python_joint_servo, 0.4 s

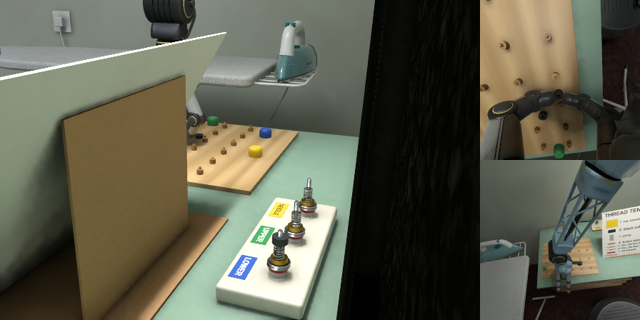R joints -13 47 32 120 -55 29 -74, 481 348 779, 0 0 -100, -95 31 0, 10, tips 0 -20 159, 30 124 157, 0 13 161, -30 125 157. Torso joints 496. Camera 843 -566 1077, -21 92 -34, 97 23 2
arm.servo_j([-0.221, 0.824, 0.566, 2.102, -0.967, 0.502, -1.288])
arm.gripper.move(0.010)
arm.move_thumb(0.000, -0.020, 0.159)
arm.move_index(0.030, 0.124, 0.157)
arm.move_middle(0.000, 0.013, 0.161)
arm.move_ring(-0.030, 0.125, 0.157)
torso.move(0.496)

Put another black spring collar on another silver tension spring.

arm.servo_j([-0.213, 0.815, 0.577, 2.104, -0.955, 0.511, -1.298])
arm.gripper.move(0.000)
arm.move_thumb(0.000, -0.019, 0.157)
arm.move_index(0.030, 0.113, 0.166)
arm.move_middle(0.000, 0.010, 0.158)
arm.move_ring(-0.030, 0.114, 0.165)
